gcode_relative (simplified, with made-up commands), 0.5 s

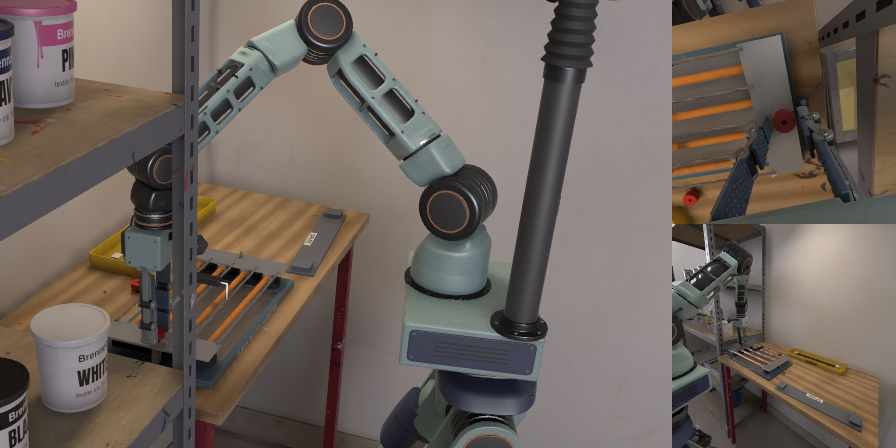R 500 147 69, 0 0 -100, 11 99 0, 38. Base. Camera 124 1335 795, 7 -92 -39, -99 -11 7

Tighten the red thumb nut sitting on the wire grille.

G91 G1 X0.0 Y0.1 Z0.2 A-0.1 B0.0 C16.4 S0.0
